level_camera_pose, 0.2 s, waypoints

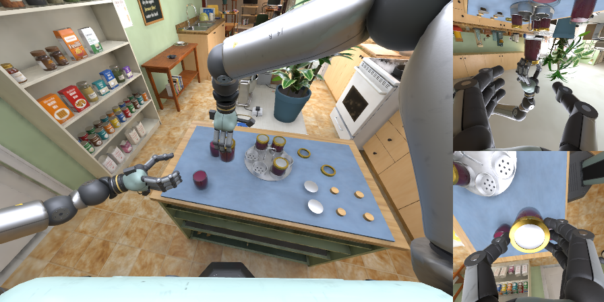R 1 412 417, 1 100 0, -29 0 -96, 61, tips 0 -38 145, 23 33 146, 0 41 146, -23 32 147. L -188 428 311, 91 2 42, -42 -1 91, 83, tips 0 52 145, 23 -49 147, 0 -49 147, -23 -49 147. Base. Camera 1543, 0 74 67, 100 0 0
R500603354501600500471500404061t500500500i500500500m500500500r500500500 L453607328591502542458499591083t500500500i500500500m500500500r500500500 B500500500

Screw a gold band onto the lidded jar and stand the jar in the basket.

R501598351501600500513500401047t500528493i500486497m500483498r500484497 L465607333590501543457500590084
